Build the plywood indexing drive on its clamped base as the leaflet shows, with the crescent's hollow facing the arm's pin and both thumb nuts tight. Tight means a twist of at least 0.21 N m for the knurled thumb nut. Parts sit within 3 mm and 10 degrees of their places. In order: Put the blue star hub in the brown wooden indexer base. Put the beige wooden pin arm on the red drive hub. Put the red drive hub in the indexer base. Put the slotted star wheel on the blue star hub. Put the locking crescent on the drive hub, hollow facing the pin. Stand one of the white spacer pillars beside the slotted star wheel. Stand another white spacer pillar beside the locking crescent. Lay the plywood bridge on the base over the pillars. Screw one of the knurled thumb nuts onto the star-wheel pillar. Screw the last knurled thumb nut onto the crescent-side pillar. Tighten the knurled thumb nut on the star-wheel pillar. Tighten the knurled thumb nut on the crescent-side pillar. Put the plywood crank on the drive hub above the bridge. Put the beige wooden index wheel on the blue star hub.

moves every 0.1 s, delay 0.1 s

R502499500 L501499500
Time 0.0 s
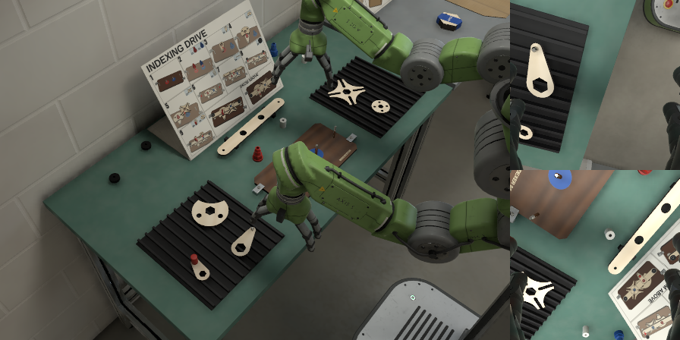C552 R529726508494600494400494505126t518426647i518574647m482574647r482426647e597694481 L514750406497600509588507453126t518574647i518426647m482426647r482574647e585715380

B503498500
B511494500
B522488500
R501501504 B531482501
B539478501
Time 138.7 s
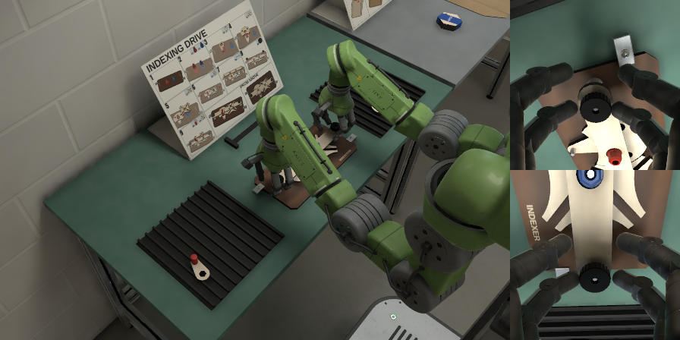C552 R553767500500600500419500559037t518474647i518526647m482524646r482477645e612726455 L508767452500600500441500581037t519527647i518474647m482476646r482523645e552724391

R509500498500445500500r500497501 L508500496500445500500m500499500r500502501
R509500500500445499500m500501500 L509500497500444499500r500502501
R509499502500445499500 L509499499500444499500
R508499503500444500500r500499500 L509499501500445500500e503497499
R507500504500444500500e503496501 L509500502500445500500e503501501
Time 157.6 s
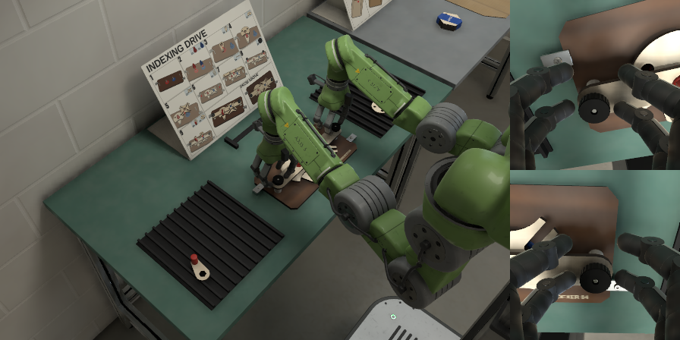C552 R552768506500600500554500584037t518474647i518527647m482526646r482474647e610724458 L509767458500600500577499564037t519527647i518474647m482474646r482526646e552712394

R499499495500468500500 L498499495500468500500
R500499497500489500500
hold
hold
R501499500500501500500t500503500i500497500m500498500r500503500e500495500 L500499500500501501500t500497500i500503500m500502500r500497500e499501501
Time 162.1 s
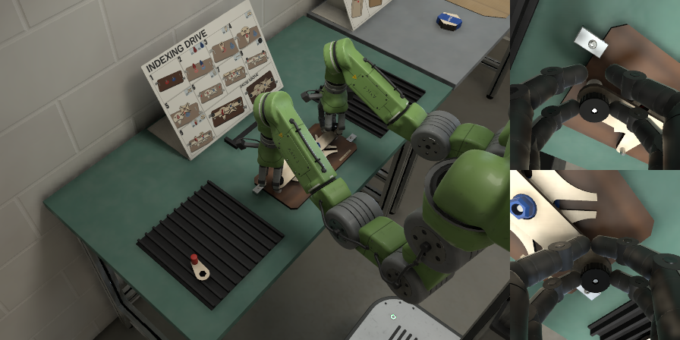C552 R551767503500600500487500599004t518487643i518507643m482521646r482480646e608730458 L507767456500600500517500598015t519516645i518485644m482479647r482521646e550729396

Rt500496502i500506502m500496499r500504499 L501499499500501500500t500496498i500506498m500514495r500487496
R501500499501501500500t500494502i500508502m500501500r500499500 L501499499500502500500t500506501i500494502m500504498r500497499
R501499499501502500500t500491502i500511502m500505501r500495501 L501500499500502501500t500514503i500483504m500496500r500505500
Ri500510501m500506501r500495500 L501499499500502501500t500514503i500483504m500494500r500506500
R501499499500498501500r500495500 L501499499500499500500m500494500r500506500
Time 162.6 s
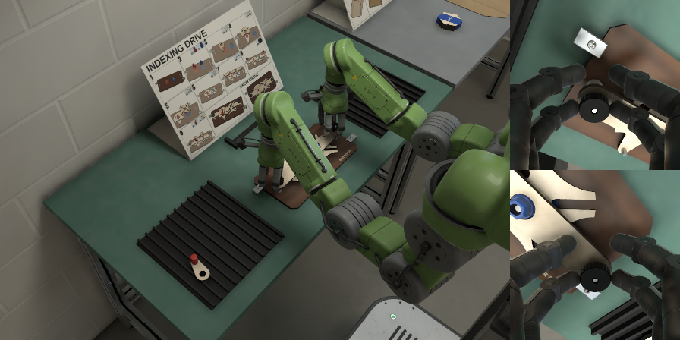C552 R551767503500600501489500599031t518476647i518522646m482523646r482477647e608730458 L507767456500600500519500598024t519521646i518481645m482478646r482523646e550729396

R501500498500493501500t500499500r500498500 L500500498500493500500m500496500r500503500
R502500496500476500500m500501500 L500500495500476500500m500499500
R503499493500457499500 L501499493501457500500
R504498492500447500500e506488494 L503499491501447500500e502497496
R506499492500445500500 L505499491500445500500
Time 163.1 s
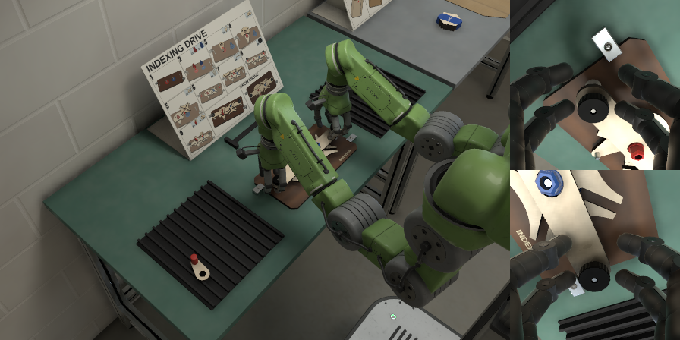C552 R552767501500600500445500584037t518474647i518527646m482527647r482474647e610729456 L507767454500600500473500596037t519527647i518474647m482473646r482527646e551728394

R508500494500444500500 L506499492500444500500
R509500496500444500500 L507500493500444499500
R509499498500444500500 L508499496500444500500
R509500499500444499500 L509500497500444500500
R509500501501444499500 L509500499500444500500
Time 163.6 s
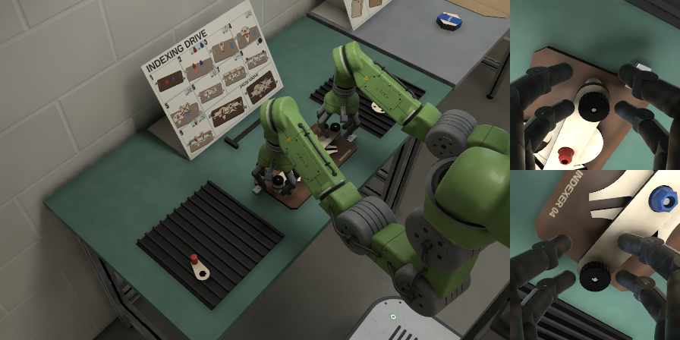C552 R556767499499600500400499492037t518474647i518527646m482527647r482474647e615724453 L511767451500600500403500523037t519527647i518474647m482473646r482527646e554724390

R508499503501446500500 L508499500500446500500
R505499502500464500500 L506499500500464500500
R502499501500486500500 L503499500500486500500
R501499500500497500500 L501500500500497499500
R500499499 Le500496500
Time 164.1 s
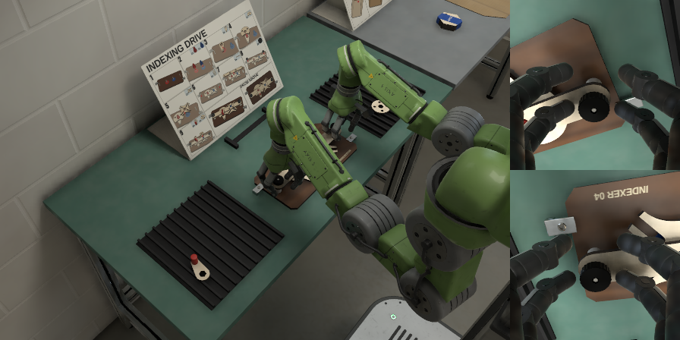C552 R558767500499600500425500433037t518474647i518527646m482527647r482474647e617721452 L514767451499600500409499460037t519527647i518474647m482473646r482527646e556720388

hold
hold
R501499499500501500500t500502500i500499500m500498500r500502500 L501499498500501500500t500498500i500502500m500501500r500499500
R501499499500502500500t500508500i500493500m500492500r500508500 L501499498500502500500t500492500i500508500m500507500r500493500
R501499499500503500500t500512500i500488500m500488500r500512500 L501499499501503500500t500488500i500512500m500512500r500488500
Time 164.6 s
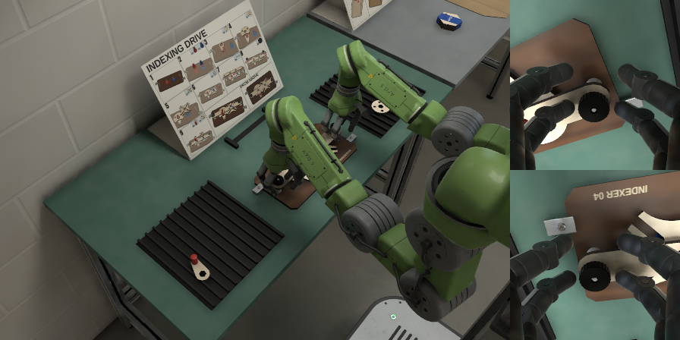C552 R558767500500600500425500434035t518475647i518526646m482526647r482475647e617721452 L514767451500600500408500460035t519526647i518474647m482474646r482526646e556719388

R501499499500503500500t500502500i500498500m500498500r500502500 L500500499501503500500t500498500i500504500m500505500r500495500
R500499498500504500500t500505497i500491497m500490496r500510496 L500500499500504500500t500494498i500509497m500509497r500491497
R500500498500508500500t500512494i500482492m500478490r500522490 L500500499499508501500t500488494i500519491m500521491r500479491
R498500498500518500500t500520490i500472486m500468484r500532484 L498500499500518501500t500479490i500529484m500532484r500468484
R497499497500528500500t500517491i500475486m500466482r500534482 L496499498500529500500t500482490i500525485m500535482r500466482
